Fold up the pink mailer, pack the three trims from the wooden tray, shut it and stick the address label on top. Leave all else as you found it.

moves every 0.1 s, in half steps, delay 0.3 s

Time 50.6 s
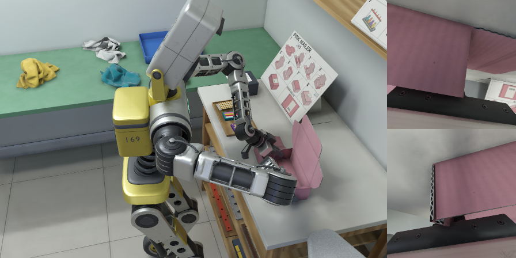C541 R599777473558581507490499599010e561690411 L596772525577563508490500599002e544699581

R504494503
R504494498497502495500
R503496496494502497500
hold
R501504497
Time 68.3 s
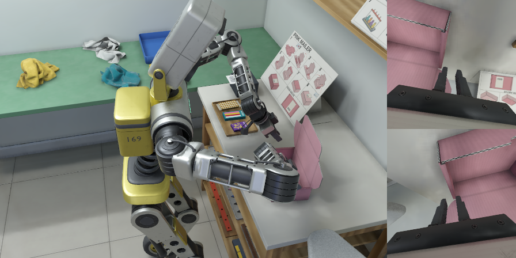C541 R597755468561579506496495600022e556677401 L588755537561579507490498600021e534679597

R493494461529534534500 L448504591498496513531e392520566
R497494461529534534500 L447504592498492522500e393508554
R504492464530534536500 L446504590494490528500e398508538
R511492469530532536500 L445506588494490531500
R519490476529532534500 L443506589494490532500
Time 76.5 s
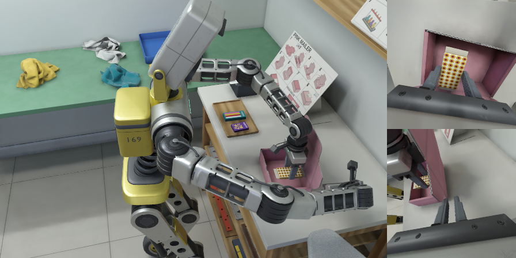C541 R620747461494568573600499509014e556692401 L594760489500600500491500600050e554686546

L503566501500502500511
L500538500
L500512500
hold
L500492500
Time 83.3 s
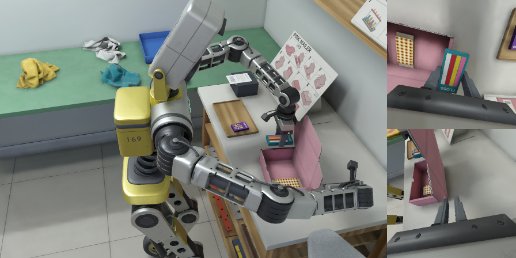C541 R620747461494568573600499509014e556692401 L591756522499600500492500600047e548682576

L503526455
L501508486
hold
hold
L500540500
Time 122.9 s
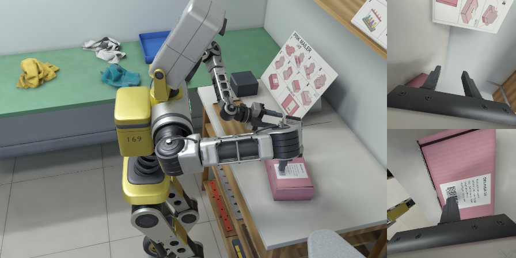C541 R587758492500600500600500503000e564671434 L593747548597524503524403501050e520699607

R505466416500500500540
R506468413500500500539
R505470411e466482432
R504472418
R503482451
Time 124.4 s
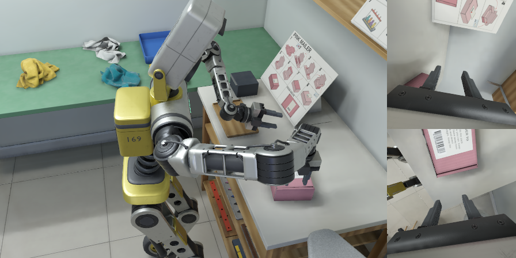C541 R590740458501600500600499503050e552659402 L593746548597524503524403501050e520699607

hold
hold
hold
hold
hold
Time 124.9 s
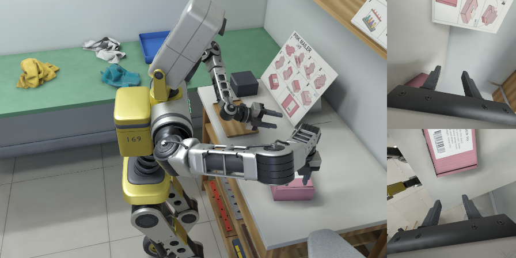C541 R590740458501600500600499503050e552659402 L593746548597524503524403501050e520699607

done
